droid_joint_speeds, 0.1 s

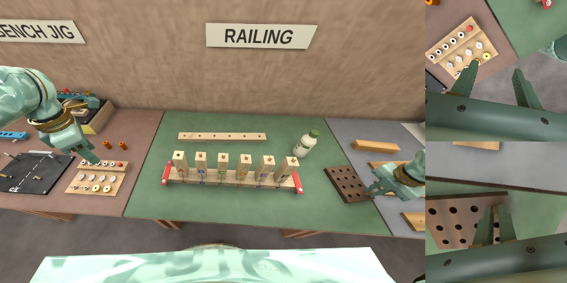R joints 63 88 -96 83 -103 62 52, 307 -608 866, 0 0 -100, -97 -25 0, 10. L joints 50 68 -39 121 132 -134 43, 378 352 1055, -1 1 -100, -78 -63 1, 53. Torso joints 388. Base. Head -1 52. Camera 125 -2 1418, 62 -1 -78, -2 -100 0

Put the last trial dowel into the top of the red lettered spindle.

[0.07, 0.11, 0.10, 0.13, -0.10, 0.20, -0.03, 1.00, 0.00, 0.00, 0.00, 0.00, 0.00, 0.00, 0.00, 0.52, 0.000, 0.000, 0.000, 0.00, 0.00, 0.00]
